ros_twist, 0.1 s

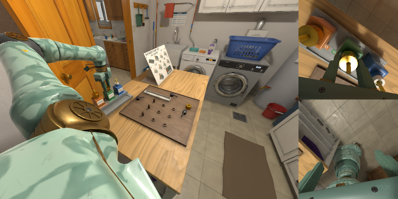R 432 -115 260, 0 0 -100, 0 -100 0, 110. L 224 700 127, -1 1 -100, 72 69 0, 35. Base. Head 55 39. Camera 129 70 488, 45 63 -63, 82 -57 0

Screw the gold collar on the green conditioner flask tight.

right_twist: {linear: {x: 0.000, y: 0.000, z: 0.000}, angular: {x: 0.00, y: 0.00, z: 0.00}}
right_gripper: {position: 0.110}
left_twist: {linear: {x: 0.000, y: 0.000, z: 0.000}, angular: {x: 0.00, y: 0.00, z: 0.00}}
left_gripper: {position: 0.029}
cmd_vel: {linear: {x: 0.000, y: 0.000}, angular: {z: 0.00}}
head: {pan: 0.00, tilt: 0.00}
